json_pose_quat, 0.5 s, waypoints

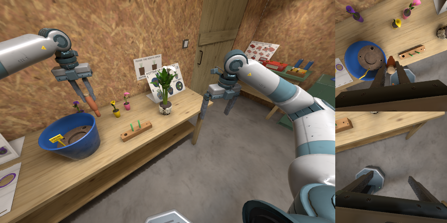R 490 -351 283, 0 0 -100, 0 -100 0, 128. L 695 265 340, 0 -1 -100, 17 -99 1, 32. Base. Camera 138 -20 676, 73 -17 -67, -23 -97 0
{"right": {"position": [0.490, -0.351, 0.283], "rotation": [0.001, -1.000, 0.000, 0.001], "gripper": 0.128}, "left": {"position": [0.695, 0.265, 0.340], "rotation": [0.003, 0.997, 0.083, -0.001], "gripper": 0.032}, "base": [0.000, 0.000, 0.000]}

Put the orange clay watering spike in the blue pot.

{"left": {"position": [0.730, 0.389, 0.348], "rotation": [-0.002, 0.992, 0.125, -0.001], "gripper": 0.023}}
